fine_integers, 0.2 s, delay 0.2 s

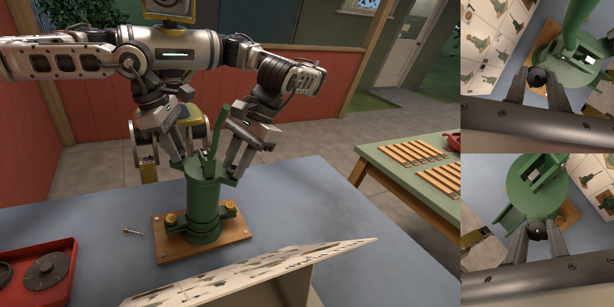R 419 -58 254, 19 32 -93, 87 -49 0, 28. L 504 45 255, 11 -36 -93, -96 -28 0, 29. Base. Camera 846 -137 570, -73 36 -58, 37 92 11
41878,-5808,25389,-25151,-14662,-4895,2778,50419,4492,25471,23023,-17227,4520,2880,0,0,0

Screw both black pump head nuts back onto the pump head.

41890,-5739,25284,-30341,-3067,-5916,0,50585,4490,25371,13422,-24545,2651,0,-4,-1,-1
